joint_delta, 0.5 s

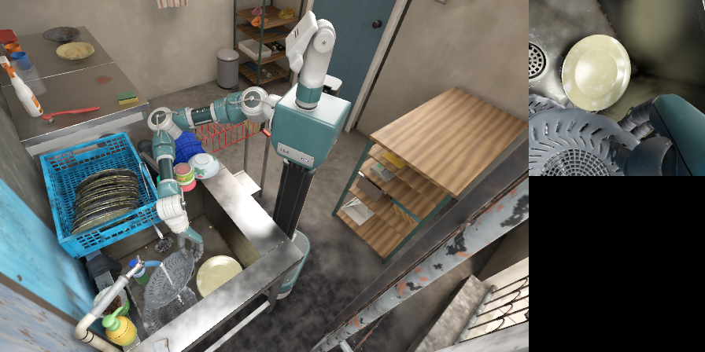R joints 52 59 -76 105 -100 57 53, 498 -182 304, 67 17 -72, -72 40 -57, 0, tips 17 58 119, 21 70 125, 3 68 124, -12 65 121, -28 68 109. Torso joints 732. Base. Camera 771 194 1251, -61 -26 -75, -48 87 9

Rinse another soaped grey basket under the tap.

R480533508535526471478500t501513493i500486496m500493497r500500500l500501500 B500500500
